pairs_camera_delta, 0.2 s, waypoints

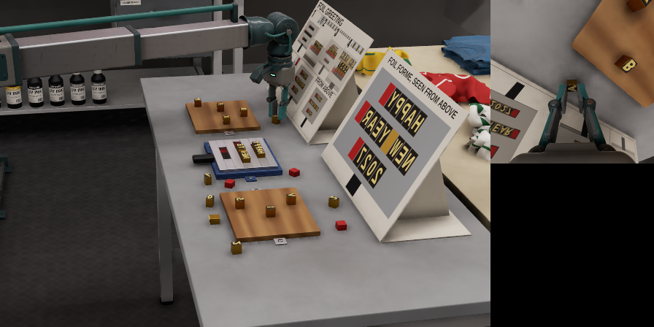R 86 -136 2166, -2 91 42, -78 -27 56, 17. Base. Camera 808, 2 -91 -42

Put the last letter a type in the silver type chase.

position x=-1 y=-11 z=-7 rotation rx=+0.0 ry=-0.5 rz=-0.2 grip=-10 | base forward=+0 left=+0 turn_left=+0.0
